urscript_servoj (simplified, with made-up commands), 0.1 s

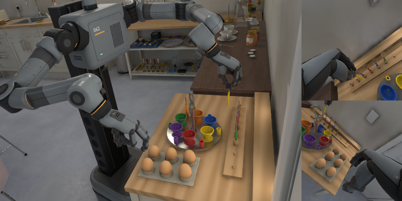R joints -4 66 3 119 65 -64 5, 521 -378 166, 0 0 -100, 94 34 0, 67, tips 16 5 123, 27 88 124, 6 89 125, -13 40 66. L joints 79 38 -69 73 -129 74 -111, 682 43 194, 2 1 -100, -97 -25 -2, 0, tips 17 -40 123, 24 -54 125, 6 -55 124, -13 -42 57. Torso joints 680. Base. Camera 971 -782 655, -56 66 -50, 81 57 -14
right: servoj([-0.0666, 1.1555, 0.0490, 2.0813, 1.1382, -1.1122, 0.0936])
right: rq_move(76)
right: set_thumb([0.016, 0.005, 0.123])
right: set_index([0.027, 0.088, 0.124])
right: set_middle([0.006, 0.089, 0.125])
right: set_ring([-0.013, 0.040, 0.066])
left: servoj([1.3815, 0.6685, -1.2003, 1.2711, -2.2472, 1.2967, -1.9451])
left: rq_move(255)
left: set_thumb([0.017, -0.040, 0.123])
left: set_index([0.024, -0.054, 0.125])
left: set_middle([0.006, -0.055, 0.124])
left: set_ring([-0.013, -0.042, 0.057])
set_torso([0.680])
set_base([0.000, 0.000, 0.0000])

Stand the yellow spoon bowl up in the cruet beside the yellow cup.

right: servoj([-0.0661, 1.1553, 0.0488, 2.0804, 1.1391, -1.1118, 0.0928])
right: rq_move(77)
right: set_thumb([0.017, 0.005, 0.123])
right: set_index([0.028, 0.088, 0.124])
left: servoj([1.4258, 0.5442, -1.2135, 1.1944, -2.2714, 1.3237, -1.8957])
left: set_thumb([0.018, -0.052, 0.118])
left: set_index([0.023, -0.047, 0.122])
left: set_middle([0.006, -0.051, 0.122])
left: set_ring([-0.013, -0.042, 0.056])
set_base([0.000, 0.000, 0.0005])
